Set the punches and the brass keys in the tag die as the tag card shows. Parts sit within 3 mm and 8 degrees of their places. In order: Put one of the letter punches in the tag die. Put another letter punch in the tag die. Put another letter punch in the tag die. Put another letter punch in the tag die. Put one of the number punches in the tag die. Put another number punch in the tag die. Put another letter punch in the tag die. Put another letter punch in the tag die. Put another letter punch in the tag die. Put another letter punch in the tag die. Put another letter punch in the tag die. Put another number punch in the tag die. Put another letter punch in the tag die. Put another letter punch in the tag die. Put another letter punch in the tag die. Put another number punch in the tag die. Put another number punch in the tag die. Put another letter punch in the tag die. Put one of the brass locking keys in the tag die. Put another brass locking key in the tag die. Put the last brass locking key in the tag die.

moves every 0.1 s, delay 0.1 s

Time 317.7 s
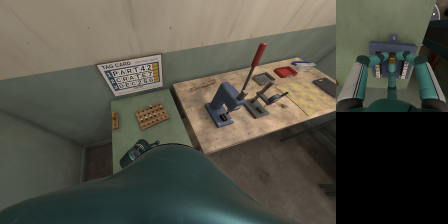C558 R474680289502600503484503401020t500482652i517510652m484509651e522646237

R499476501500505500500i501500500
R499479502502515501500t500498500m501500500
R497486503505525504500
R493493505511529511500
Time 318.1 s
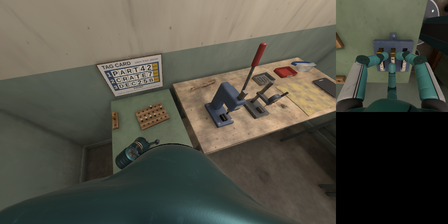C558 R473671290501600505468505405023t500481652i517510652m483510653e516646241

R491498508516530517500
R489501511515530522500
R487501513510530527500
R486501514504530529500
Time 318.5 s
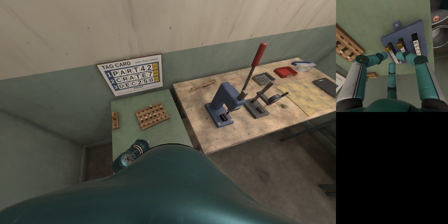C558 R468670294481594529428506431023t500480652i517510652m483510652e521646240

R486501515500530530500
R486501514497530530500
R487501513494530529500
R488501512491530529500
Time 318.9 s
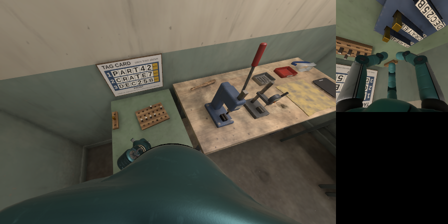C558 R462670300457580542410468469023t500480652i517510652m483510652e520646238

R489501511489530528500
R490500510487530527500
R490500510486530526500
R489500510484530525500
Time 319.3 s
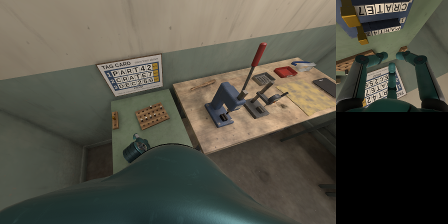C558 R456670305448568551429432517023t500480652i517510652m483510652e517646238

R489501510482530523500
R489500511480530522500
R489500511478529521500
R488500511476529520500
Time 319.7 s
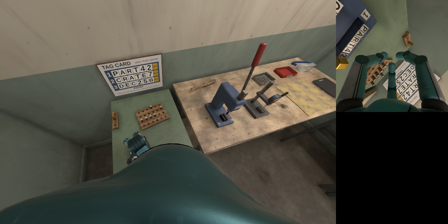C558 R452670309449565556466425557023t500480652i517510652m483510652e514646240

R488500512475528518500
R487499513473527515500
R485499515470527512500
R482500518468526508500
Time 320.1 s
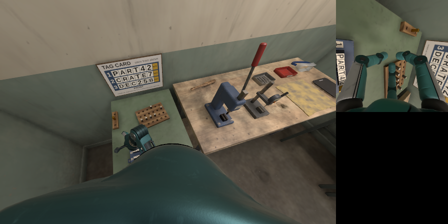C558 R446670315456575549521455587023t500480652i517510652m483510652e505646253

R479500522467525503500
R474500527467524495500
R470500530469522487500
R469499529475519483500
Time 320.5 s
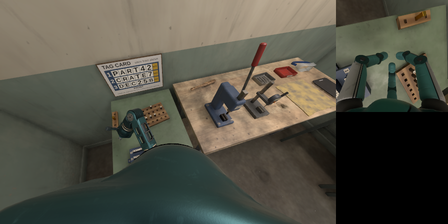C558 R436671325471593522555497584023t500480652i517510652m483510652e491638277

R472499526481516482500
R474500524487521487500
R474500524495531495500
R474501524500536499500
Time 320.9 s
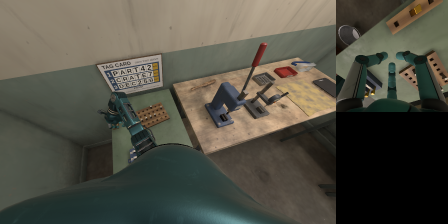C558 R424671336496600500579503562023t500480652i517510652m483510652e477623293

R475501524502535500500
R477501523502533500500
R479502521502530501500
R481503519502526501500
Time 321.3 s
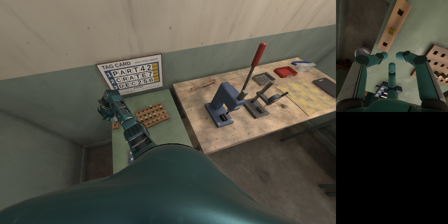C558 R413671346498600502599502515023t500480652i517510652m483510652e471618296

R484504517502522500500
R487507513502517500500
R491510510502513500500
R494511507501509500500
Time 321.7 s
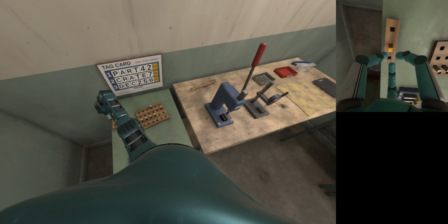C558 R406673353499600503599502484023t500480652i517510652m483510652e466612298

R497509503501505500500
R499506501
R500504500
hold
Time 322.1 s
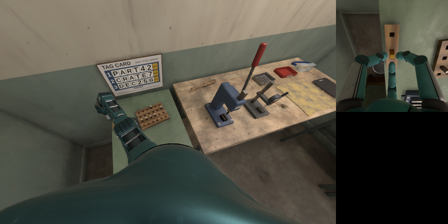C558 R405676354499600504598502478023t500480652i517510652m483510652e465610298

hold
R500504501
R500508502501500501500
R500509502
